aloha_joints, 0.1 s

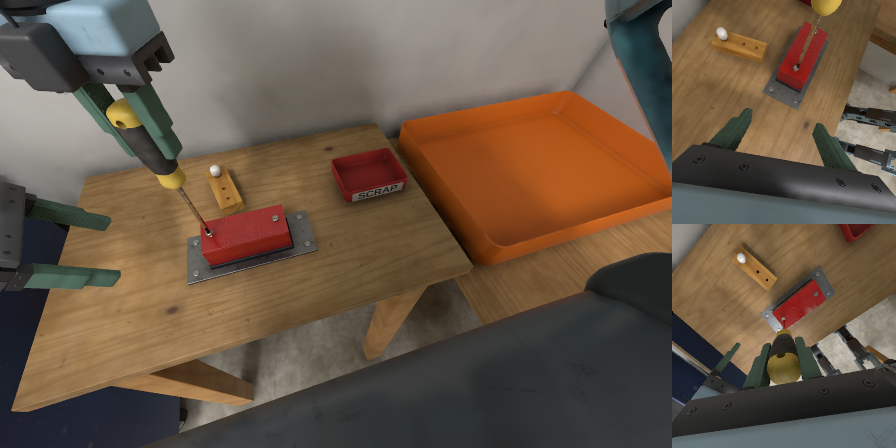R joints 158 -8 -109 67 133 -87 91, 476 92 222, 0 -2 -100, -41 -91 2, 31. L joints 142 68 -108 123 113 -56 -27, 452 207 107, 14 -55 -82, -97 -26 1, 85. Torso joints 367. Base. Camera 198 -22 399, 56 -17 -81, -30 -96 0
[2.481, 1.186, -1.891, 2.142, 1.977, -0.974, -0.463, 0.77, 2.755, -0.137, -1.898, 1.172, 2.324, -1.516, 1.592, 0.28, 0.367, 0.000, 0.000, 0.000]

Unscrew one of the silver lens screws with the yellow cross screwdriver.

[2.480, 1.186, -1.891, 2.142, 1.977, -0.974, -0.462, 0.77, 2.748, -0.138, -1.890, 1.166, 2.314, -1.527, 2.036, 0.00, 0.367, 0.000, 0.000, 0.000]
